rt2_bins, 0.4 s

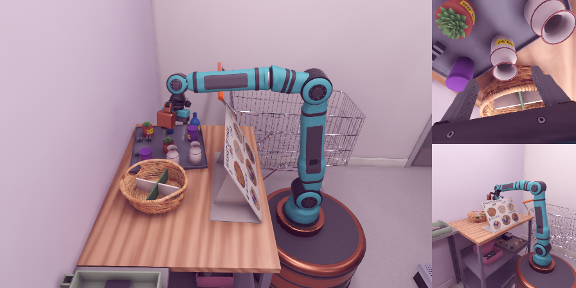R 642 321 999, -4 31 -95, -99 -16 -1, 76. Base. Camera 50 1181 1692, 34 -74 -58, -90 -43 3

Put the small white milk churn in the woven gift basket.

0 128 128 127 127 128 128 71 128 128 128
